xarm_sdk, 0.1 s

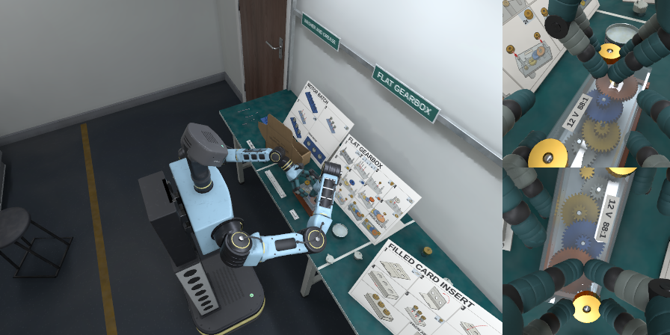R 545 -50 99, -3 13 -99, 97 24 0, 0, tips 19 -9 129, 19 6 127, -19 18 131, -19 -17 131. L 535 18 88, 38 -76 -53, -90 -44 0, 75, tips 19 45 131, 19 -46 131, -19 -40 132, -19 40 132. Base. Camera -24 -658 1259, 24 60 -76, 91 -42 -4
right.set_servo_cartesian([544.5, -50.1, 98.6, 180.0, -7.7, 103.9])
right.set_gripper_position(0)
right.move_thumb(18.5, -9.3, 128.8)
right.move_index(18.6, 6.2, 127.3)
right.move_middle(-18.6, 17.7, 130.7)
right.move_ring(-18.6, -16.9, 130.9)
left.set_servo_cartesian([534.8, 17.8, 88.3, -179.5, -58.0, -64.3])
left.set_gripper_position(571)
left.move_thumb(19.0, 45.4, 131.5)
left.move_index(18.6, -45.8, 131.2)
left.move_middle(-18.6, -40.3, 131.6)
left.move_ring(-18.6, 39.5, 132.3)
base.move(0.0, 0.0, 0.0)

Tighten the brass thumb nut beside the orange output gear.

right.set_servo_cartesian([555.1, -50.7, 99.1, 179.7, -8.0, 67.5])
right.set_gripper_position(79)
right.move_thumb(18.5, -12.9, 129.7)
right.move_index(18.6, 10.7, 128.8)
right.move_middle(-18.6, 11.1, 128.7)
right.move_ring(-18.6, -10.4, 128.9)
left.set_servo_cartesian([533.9, 18.1, 87.9, -179.8, -58.1, -63.3])
left.set_gripper_position(570)
left.move_thumb(19.0, 45.6, 131.4)
left.move_index(18.6, -45.6, 131.2)
left.move_middle(-18.6, -26.4, 130.8)
left.move_ring(-18.6, 24.7, 131.0)
base.move(-0.1, -0.1, 0.0)
